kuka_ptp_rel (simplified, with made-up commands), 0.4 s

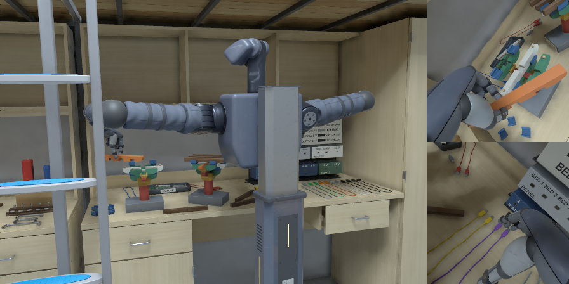R joints 15 101 -35 128 89 -35 23, 383 -325 157, -18 20 -96, 96 26 -12, 96, tips 15 -12 123, 21 106 124, 4 106 125, -13 107 122, -28 104 102. L joints 74 109 -74 103 127 -62 -49, 372 498 263, 3 -8 -100, -79 61 -7, 5, tips 15 -33 124, 15 -62 125, 7 -45 63, -10 -43 56, -22 -42 51. Torso joints 677. Base. Camera -1149 638 478, 93 -35 -11, -36 -93 -2

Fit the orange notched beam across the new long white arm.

L: PTP_REL {A1 1.02, A2 -8.05, A3 0.21, A4 -5.14, A5 4.81, A6 -8.09, A7 -11.92}
L: GRIP(0.0)
